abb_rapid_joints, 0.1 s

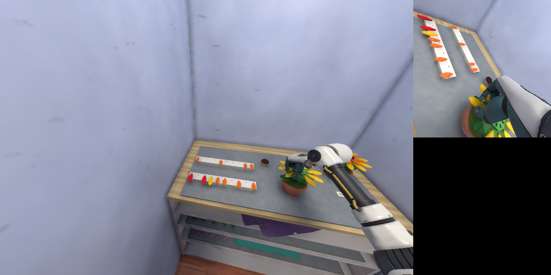R joints 19 58 92 64 -73 -13, 494 -514 169, 1 -4 -100, 97 23 0, 5, tips 17 32 125, 16 61 125, 7 44 67, -10 41 60, -21 40 54. Torso joints 393. Base. Head -10 31. Camera 87 -22 678, 84 -14 -53, -17 -99 0
MoveAbsJ [19.3,57.8,91.6,63.8,-72.7,-12.6], vmax, fine, tool0;
g_MoveTo 5.2;
Set_thumb [16.6,32.2,124.6];
Set_index [15.6,61.1,125.4];
Set_middle [6.6,43.6,67.1];
Set_ring [-9.6,41.3,59.6];
Set_little [-21.4,40.2,54.0];
Set_torso [393.4];
Set_base [0.0,0.0,0.0];
Set_head [-9.9,30.9];

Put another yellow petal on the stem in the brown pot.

MoveAbsJ [19.0,57.6,91.5,63.7,-72.3,-12.7], vmax, fine, tool0;
g_MoveTo 0.0;
Set_thumb [17.2,37.9,123.5];
Set_index [16.3,55.6,124.0];
Set_middle [6.5,43.6,67.6];
Set_ring [-9.8,40.8,59.4];
Set_little [-21.4,40.2,54.9];
Set_base [0.0,0.1,0.0];
Set_head [-9.8,30.9];
